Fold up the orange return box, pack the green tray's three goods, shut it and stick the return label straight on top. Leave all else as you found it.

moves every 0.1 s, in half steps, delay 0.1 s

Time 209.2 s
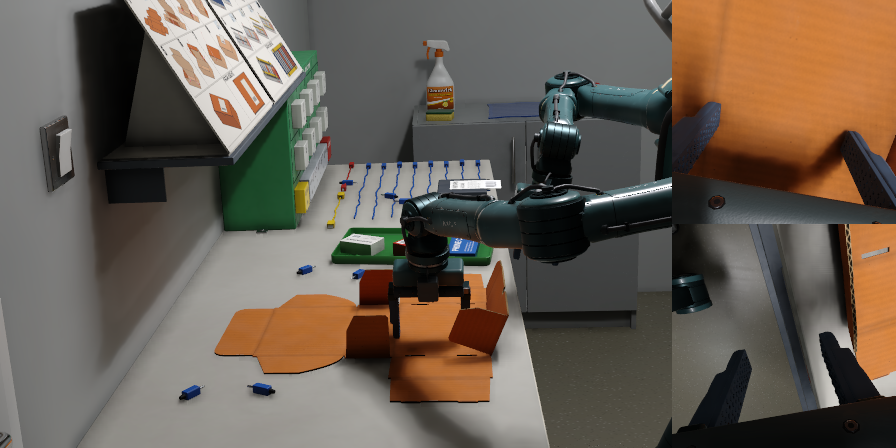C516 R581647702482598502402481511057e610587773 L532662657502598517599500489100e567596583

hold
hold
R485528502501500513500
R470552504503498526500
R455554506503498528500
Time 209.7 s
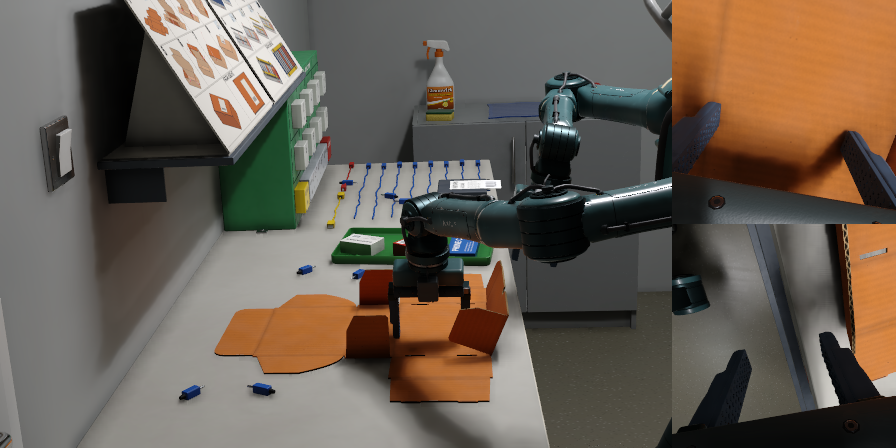C516 R580649702479598502403478511057e610588773 L532662657502598517599500489100e567596583

R443536505503500521500
R433514503501500513500
R431494496
R430492481500500500500
R437490464501500498491
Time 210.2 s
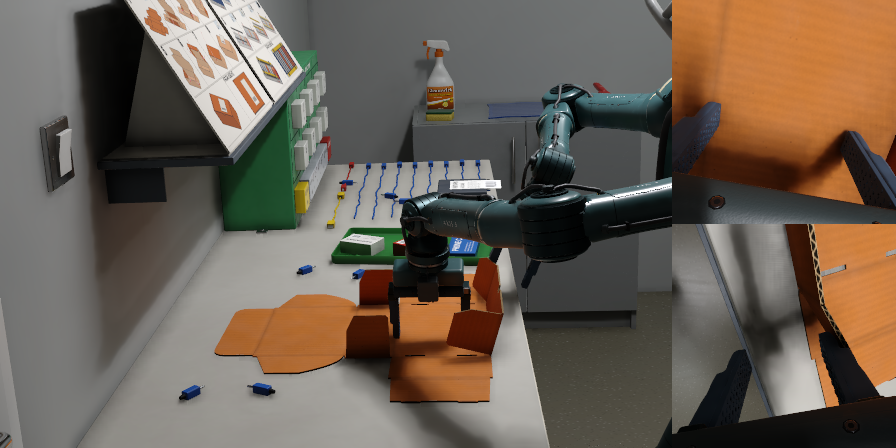C516 R566656702463593504408462510057e608592771 L532662657502598517599500489100e567596584

R454486446
R469490438499500496481e446492446
R483498441497500487500
R490504454498500477480
R493506463496500470500
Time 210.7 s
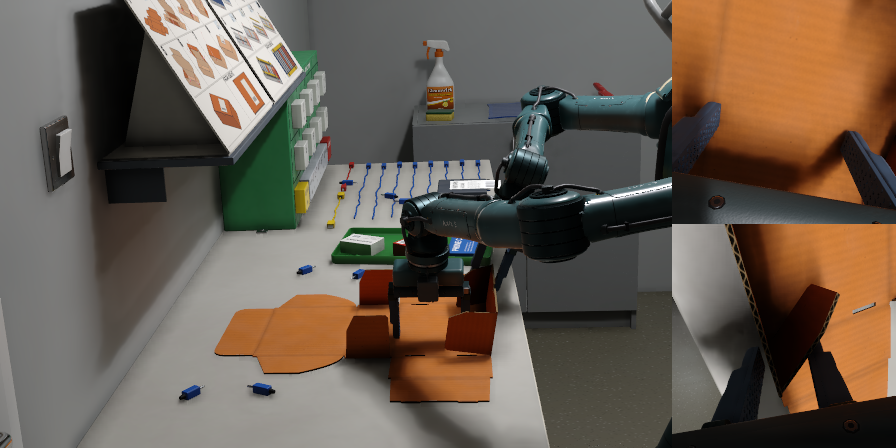C516 R556653690467594503406467510033e595591759 L532662657502598517599500489100e567596583

R496506468496500470490
R500504477497500481492
R505504489
R503502497498500499500
R499502502498500499515
